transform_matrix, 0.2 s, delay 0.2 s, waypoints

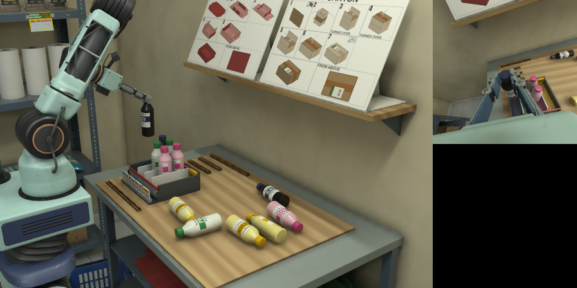R 458 330 317, 84 -1 -54, -1 -100 0, 25. Base. Camera -231 -1136 726, 53 78 -34, 83 -56 -1
matrix: 0.537 -0.008 0.843 0.458 -0.001 -1.000 -0.009 0.330 0.843 0.004 -0.537 0.317; gripper: 0.025
base: 0.000 0.000 0.000

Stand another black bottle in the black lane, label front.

matrix: 0.538 -0.021 0.842 0.459 -0.013 -1.000 -0.016 0.330 0.843 -0.003 -0.539 0.301; gripper: 0.000
base: 0.001 0.001 -0.001
